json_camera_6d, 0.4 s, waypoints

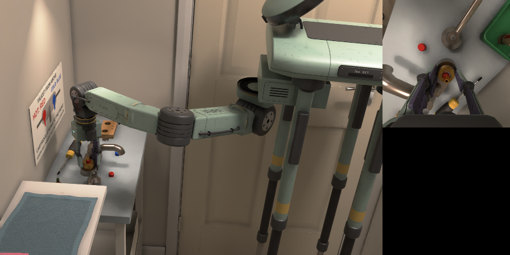R -347 109 1608, -6 87 49, -84 22 -50, 42. Camera 954, 6 -87 -49
{"arm": {"position": [-0.347, 0.109, 1.608], "rotation": [0.539, 0.441, -0.718, -0.840, 0.219, -0.496], "gripper": 0.042}}

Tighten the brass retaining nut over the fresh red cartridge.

{"arm": {"position": [-0.347, 0.109, 1.608], "rotation": [0.545, 0.440, -0.714, -0.836, 0.222, -0.502], "gripper": 0.031}}
